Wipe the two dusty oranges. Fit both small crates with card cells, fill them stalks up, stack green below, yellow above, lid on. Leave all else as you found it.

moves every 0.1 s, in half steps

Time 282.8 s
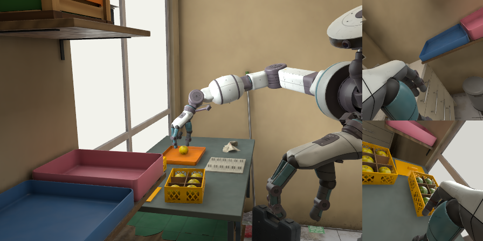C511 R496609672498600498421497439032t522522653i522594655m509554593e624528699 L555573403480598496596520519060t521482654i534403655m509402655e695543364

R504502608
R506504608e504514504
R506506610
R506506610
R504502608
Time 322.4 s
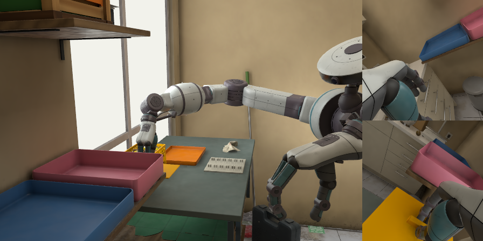C511 R463601576499600500471500404009t522542653i530571655m506571655e563545659 L555573403480598496596520519060t521482654i534403655m509402655e687566362

R495434518502530498500
R493454530502538500500
R493466538500542500500
R492480550500542500500e535480531
R490488558500540500500
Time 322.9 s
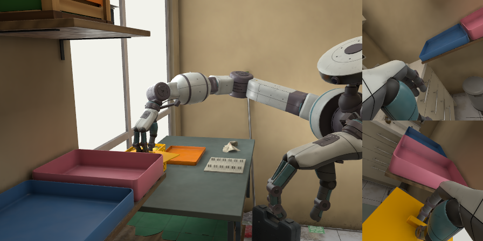C511 R461592585501600500440501420009t522542653i530571655m506571655e570535665 L555573403480598496596520519060t521482654i534403655m509402655e687566362

R488494564500540502500
R488496566500540502500
R488494566502542500500
R488494566502542500500
R488494566502540500500
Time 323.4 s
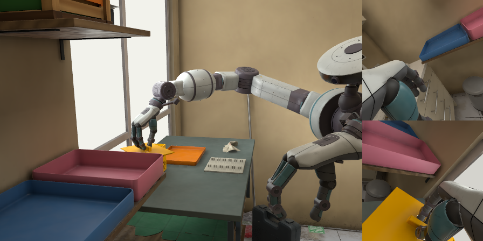C511 R458591602500600500415500447009t522542653i530571655m506571655e578531671 L555573403480598496596520519060t521482654i534403655m509402655e688566362

R487496568500540500500
R487496568500540502500
R488496566502540502500e518490511
R488494566502540500500
R487496568502542500500
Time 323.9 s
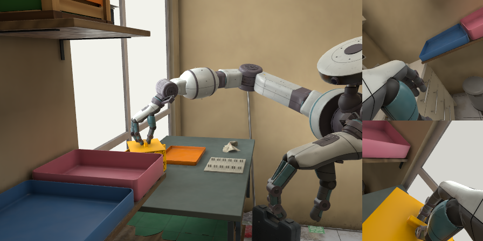C511 R455590620501600499402500480009t522542653i530571655m506571655e583528674 L555573403480598496596520519060t521482654i534403655m509402655e687567362

R487494568502542500500
R488496566502540500500
R488496566502540500500
R488498564502540500500
R490502556502538500500
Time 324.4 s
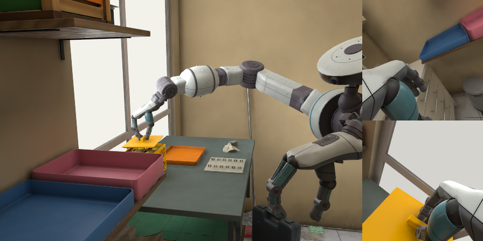C511 R452589635500600499401501513009t522542653i530571655m506571655e585524674 L555573403480598496596520519060t521482654i534403655m509402655e687566362

R490508542502530500500
R495524526502518500500
R497532516
R500526508
hold
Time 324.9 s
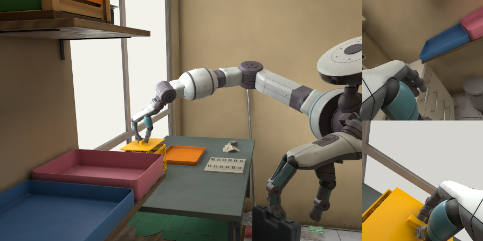C511 R450595642500600500404500527009t522542653i530571655m506571655e584525674 L555573403480598496596520519060t521482654i534403655m509402655e687566362

hold
hold
hold
R498502490502500500500
R499506482e492504496
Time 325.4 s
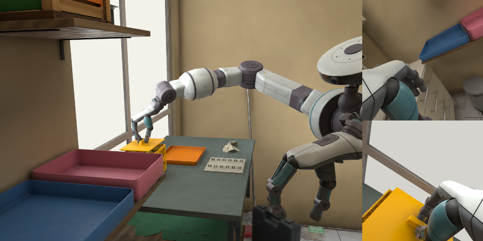C511 R450595641500600500404500527009t522542653i530571655m506571655e584524673 L555573403480598496596520519060t521482654i534403655m509402655e687566362

R499508478
R499508482502498502500
R500510488
R502510496
R502512500
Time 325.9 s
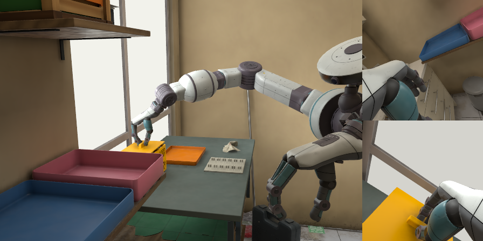C511 R450597638499600501404499526009t522542653i530571655m506571655e582525673 L555573403480598496596520519060t521482654i534403655m509402655e687566362

R500510500
R502508496
R504502492
R504502490
R504500492
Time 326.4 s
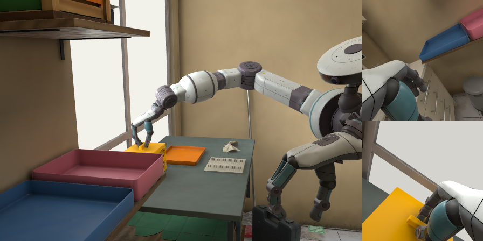C511 R451599636499600501404499526009t521542653i530571655m506571655e582525673 L555573403480598496596520519060t521482654i534403655m509402655e687566362

hold
R500502498
R498504502
R496504506
R496502508
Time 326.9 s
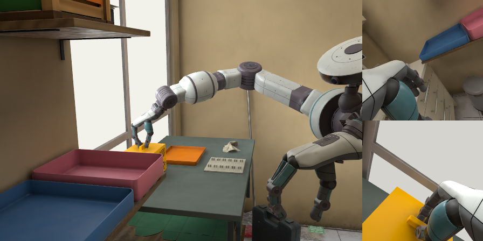C511 R451599637499600501404499526009t521542653i530571655m506571655e582526673 L555573403480598496596520519060t521482654i534403655m509402655e687566362

hold
hold
R500502498
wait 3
R500504500t501509497i500494498m500497498
Rt500499500i500499500m500499500
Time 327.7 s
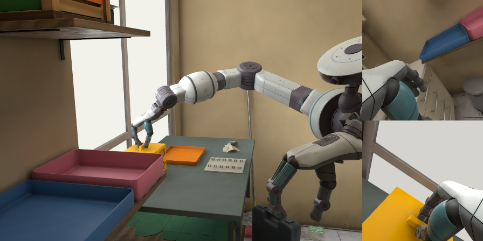C511 R451599637499600501404499526009t522541653i530571655m506571655e582526673 L555573403480598496596520519060t521482654i534403655m509402655e687566362

Ri500501500m500501500
R500498500
R500476500t500500499i500501500m500502500
R500450500t500499500i500501500
R508420498t500496500i500505500m500505500
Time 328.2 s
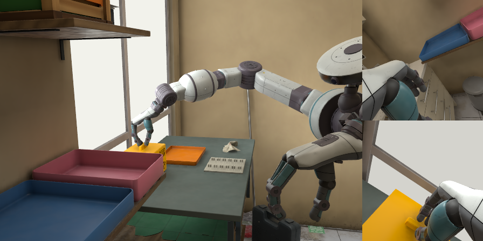C511 R450595637499600501404499526013t521539653i530572655m506573655e583524672 L555573403480598496596520519060t521482654i534403655m509402655e687566362

R524410495t500493500i500510499m500509499
R549416486t500491500i500512500m500511500
R571434481t500490500i500512500m500511500
R585450477t500489500i500511500m500511500e559492536
R591462477t500489500i500511500m500511500
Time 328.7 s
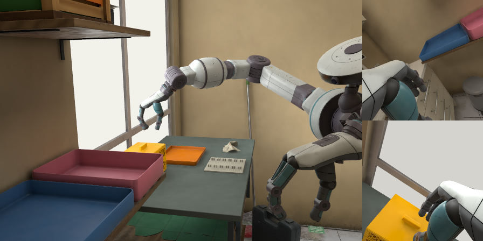C511 R464576633498600501404498526041t521527653i530588655m506588655e594518678 L555573403480598496596520519060t521482654i534403655m509402655e687566362

R585472477t500488500i500511500m500511500
R573476481t500488500i500511500m500511500
R555482484t500488500i500511500m500511500
R538488489t500489500i500511500m500511500
R520494495
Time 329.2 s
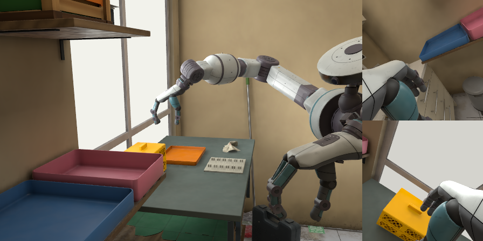C511 R480570629498600501404498526073t521511653i530604655m506604655e605518684 L555573403480598496596520519060t521482654i534403655m509402655e687567362

Rt500497500
hold
hold
hold
hold
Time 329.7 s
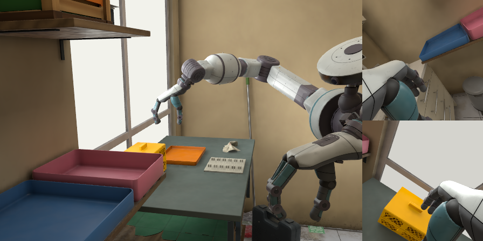C511 R482570628499600501404499526083t521506653i530609655m506609655e605518684 L555573403480598496596520519060t521482654i534403655m509402655e687567362

hold
hold
hold
hold
hold
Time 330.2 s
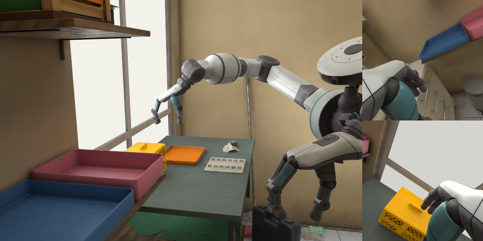C511 R482570628499600501404499526083t521506653i530609655m506609655e605518684 L555573403480598496596520519060t521482654i534403655m509402655e687567362

done
